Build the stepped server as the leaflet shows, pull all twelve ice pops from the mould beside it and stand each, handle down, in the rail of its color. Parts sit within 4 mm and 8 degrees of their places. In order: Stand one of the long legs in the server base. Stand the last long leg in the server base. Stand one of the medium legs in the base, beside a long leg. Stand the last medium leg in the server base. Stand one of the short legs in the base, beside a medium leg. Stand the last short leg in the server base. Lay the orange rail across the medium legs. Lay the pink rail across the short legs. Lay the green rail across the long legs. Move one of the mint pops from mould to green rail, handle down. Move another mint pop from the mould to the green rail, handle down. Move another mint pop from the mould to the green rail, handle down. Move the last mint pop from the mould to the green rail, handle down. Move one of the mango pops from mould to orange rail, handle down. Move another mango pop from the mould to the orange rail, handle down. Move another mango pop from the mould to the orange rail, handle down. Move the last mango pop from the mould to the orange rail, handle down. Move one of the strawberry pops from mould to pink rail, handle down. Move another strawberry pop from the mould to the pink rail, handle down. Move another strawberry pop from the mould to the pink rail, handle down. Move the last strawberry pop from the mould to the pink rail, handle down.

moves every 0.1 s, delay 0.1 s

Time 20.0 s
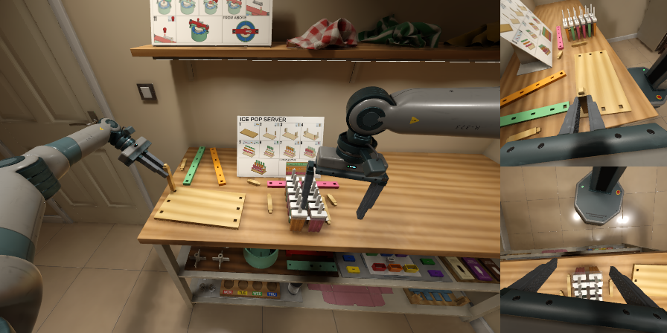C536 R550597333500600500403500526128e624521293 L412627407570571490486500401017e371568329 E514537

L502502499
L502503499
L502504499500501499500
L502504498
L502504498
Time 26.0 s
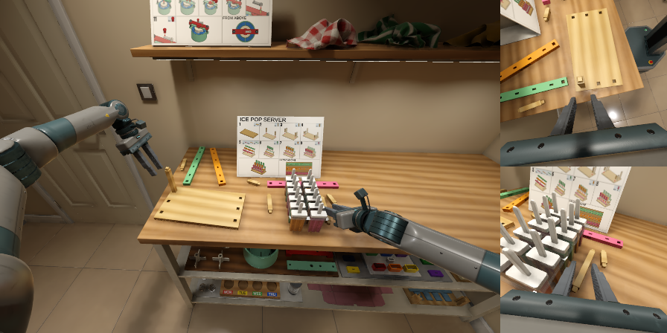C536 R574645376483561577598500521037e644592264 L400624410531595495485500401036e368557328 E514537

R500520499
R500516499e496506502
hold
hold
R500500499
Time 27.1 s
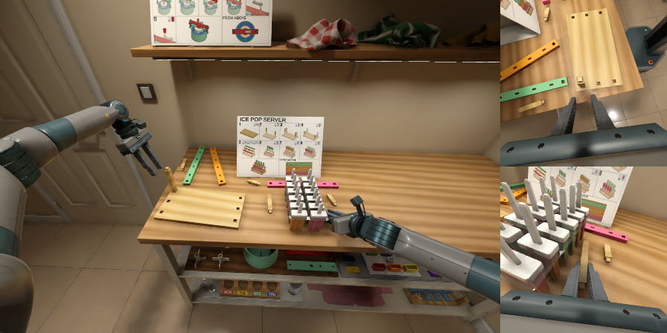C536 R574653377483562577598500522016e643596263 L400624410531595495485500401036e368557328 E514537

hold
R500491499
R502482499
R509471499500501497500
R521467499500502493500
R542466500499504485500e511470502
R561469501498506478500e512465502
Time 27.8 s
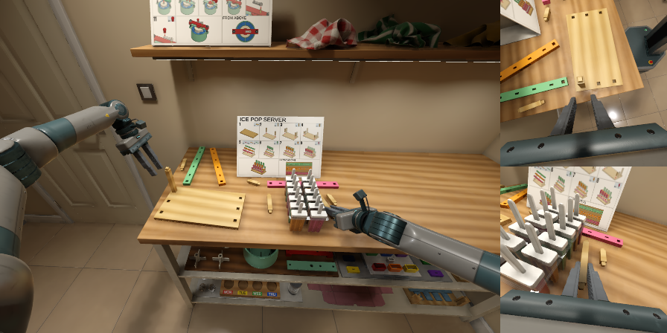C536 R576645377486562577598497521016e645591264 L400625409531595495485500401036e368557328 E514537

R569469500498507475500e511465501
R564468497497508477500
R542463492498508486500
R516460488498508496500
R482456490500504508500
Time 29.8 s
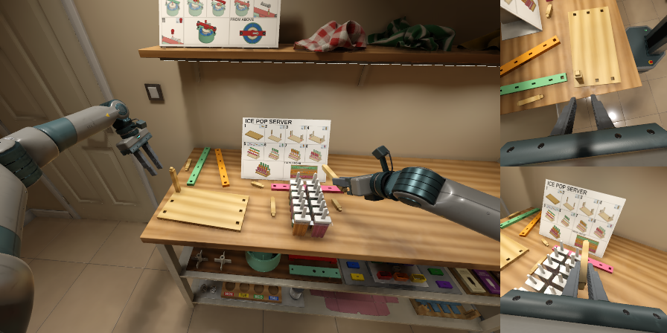C536 R575609377483561577598500521016e649574265 L401624410531595496485500401036e369557330 E514537

B546474549
B541476544
B532481535
B519488522
hold
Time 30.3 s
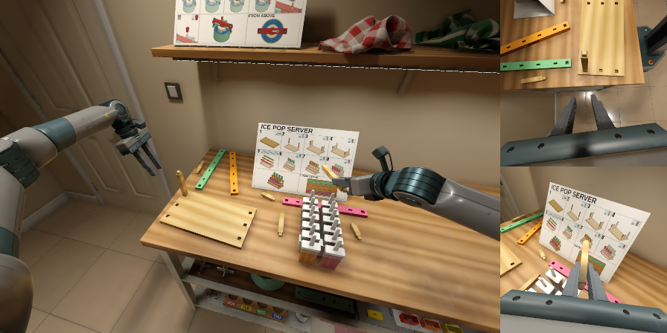C537 R573610376483562577598500522016e647573264 L400624409531595495485500401036e366557326 E514537

hold
hold
hold
hold
hold
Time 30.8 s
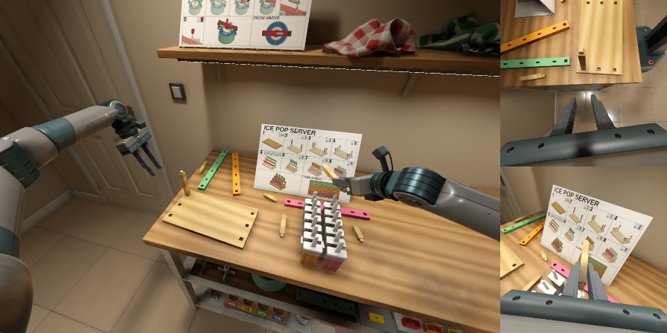C536 R574609377483562577598500521016e649574268 L400624410531595495485500401036e368557328 E514537

hold
hold
hold
hold
hold
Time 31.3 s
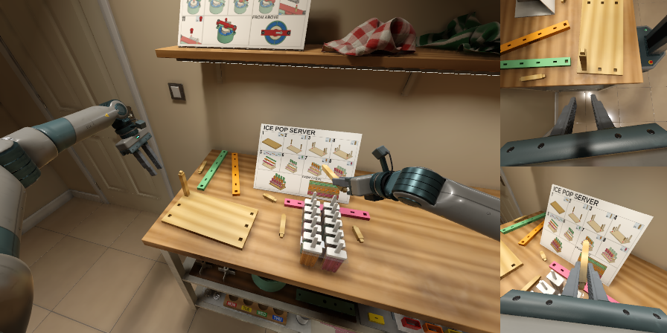C536 R574609376483562577598500522016e648574267 L400624409531595495485500401036e368557328 E514537

hold
R502492499500497497500
R504483498500493494500
R507466497499486487500
R509453497498479481500
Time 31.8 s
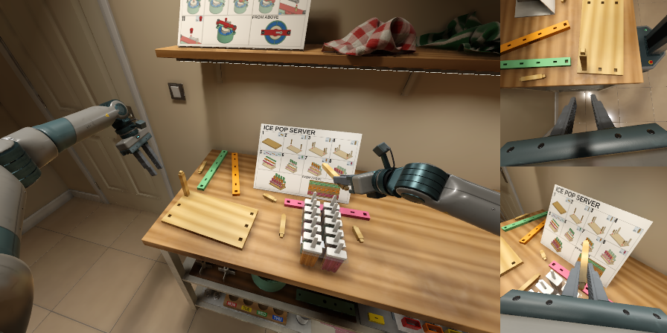C536 R575606376482562576596496526016e649572267 L400624409531595495485500401036e368557328 E514537

R511443497497474476500
R510441496496471474500
R504451495497469472500e494452511
R495466493497468471500e489461517
R484487491498468471500e485472522
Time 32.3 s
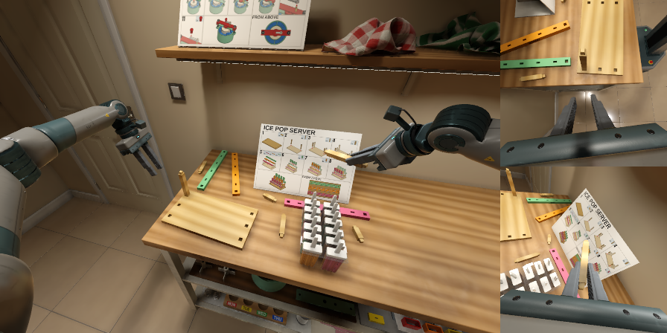C536 R578585375479573565572466561016e649551269 L400624409531595495485500401036e368557328 E514537

R475504490499469470500e482481526
R465523488499469470500e478489531
R458537487500469470500e473494536
R451547487499469471500
R446552487500469471500
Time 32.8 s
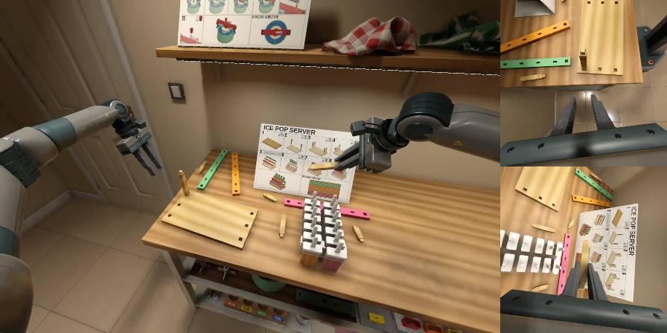C536 R565591371486583555517448584016e642542280 L400624409531595495485500401036e368557328 E514537

R442550489500469471500
R440546491500469470500
R438538495500470470500
R436532498500470469500
R433523502501471469500e414488550
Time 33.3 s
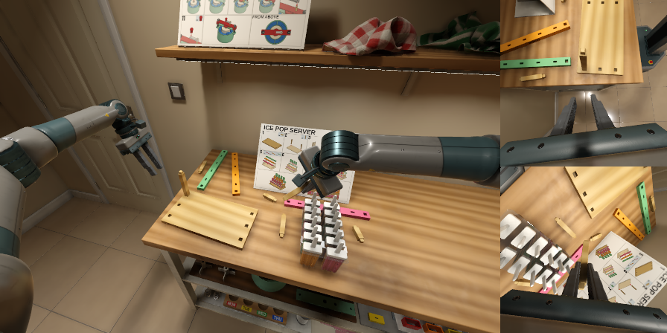C536 R539611368500586550456455577016e621543301 L400624409531595495485500401036e368557327 E514537

R431517505501471469500e407484544
R430511508501471469500
R431510510501472470500
R439512509501475474500
R451515507501480479500
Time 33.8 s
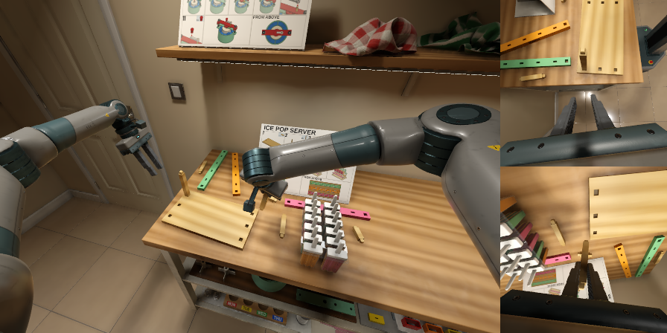C536 R510619372517582554413486548016e582537320 L401624409531595495485500401036e368557327 E514537

R471518504501488487500
R487519501501494494500
R498514499
hold
hold
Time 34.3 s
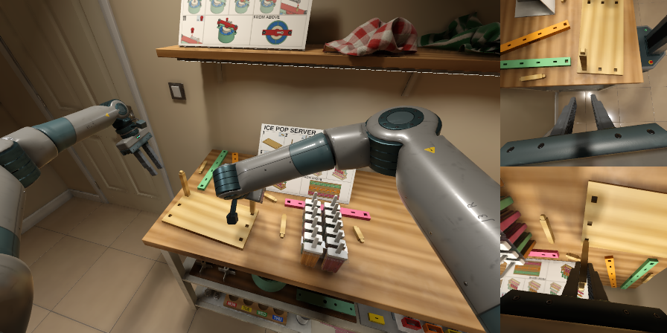C536 R500626374522579558406500535016e563540323 L401624409531595495485500401036e368557327 E514537

hold
hold
R500500499
R500501499
R500503499
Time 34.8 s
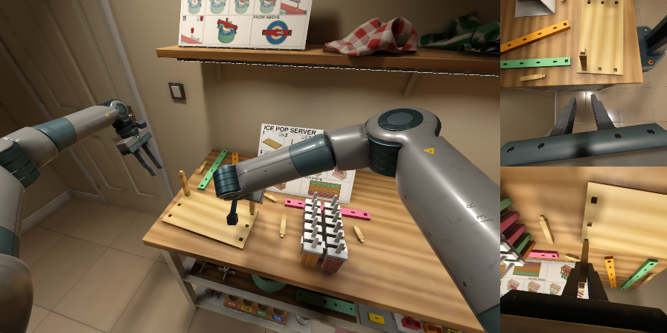C536 R500627374522579558406500535016e563540323 L401624409531595495485500401036e368557327 E514537

R500504498501500500500
R500505498
R500506498
R501507499
R501507498
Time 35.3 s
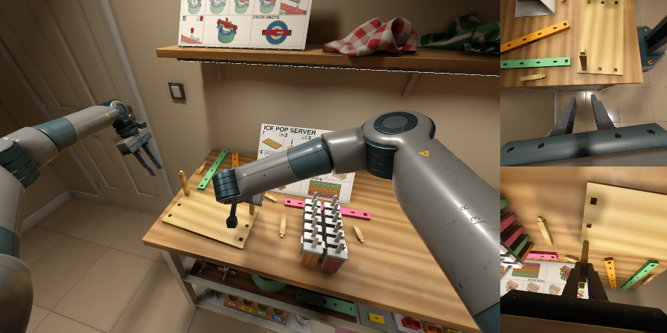C536 R499629374522578559406500535016e562542323 L401624409531595495485500401036e368557327 E514537

R501506498
R501504498
R500503498
hold
hold
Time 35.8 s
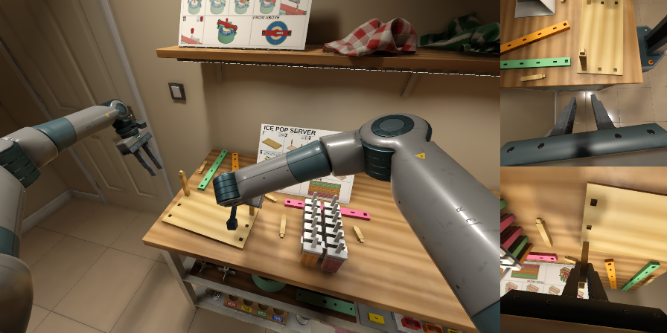C536 R499631374522578559406500535016e562543324 L401624409531595495485500401036e368557328 E514537

R501503498499500501519 L503500503502503502500
L507502508504508503500
R501499499 L514504517509517507500
R500496498 L519507525513524510500
R499493495500500500500 L524509533516530513500
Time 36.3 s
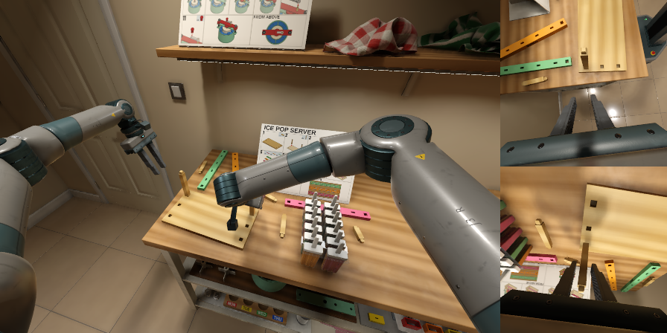C536 R499631374521578558406500535035e562544324 L403626413526596498473505404036e371557329 E514537

R499490492 L527510538518533514500
R496481487 L528511541519535514500
R495474482 L529510541520536515500
R494472482 L529510541520536515500
R496478485 L530509541520536515500
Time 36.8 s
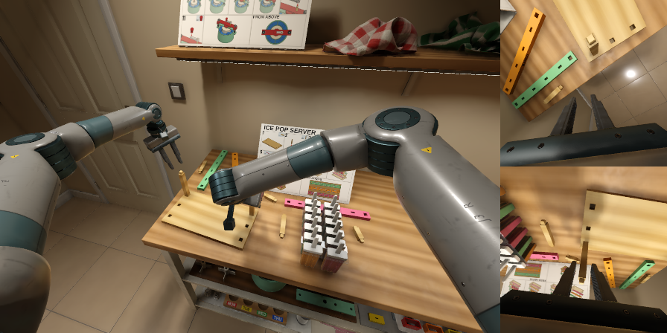C536 R498625369521578558406500535035e561540323 L414631430509598515428517433036e381558337 E514537

R498487492 L530509541520535515500
L532509542520535514500
L532509542520535514500
L531510541519535514500
R501499498 L528513535517531513500
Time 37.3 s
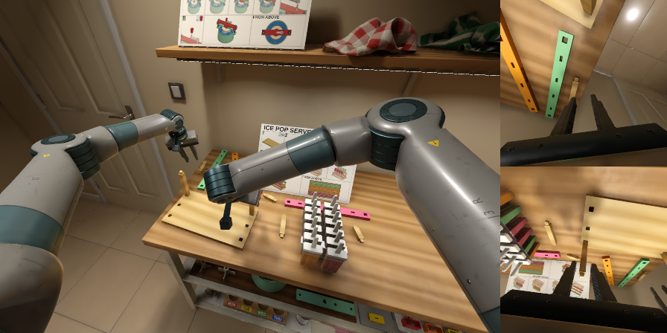C536 R497621367522578558406500535035e561536323 L428636448504592540402511484036e391562343 E514537

L523516528514525510500
L514519516509515506500
L507519507
L501514501
L500507499501500500500
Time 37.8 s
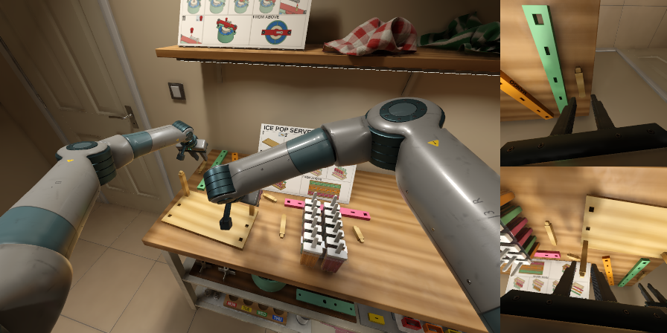C536 R497621367522578558406500535035e561536323 L435644458507585552401500513036e398568345 E514537

hold
L501498498
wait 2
L501502496
L502507495500501500500
L503514494500502500500
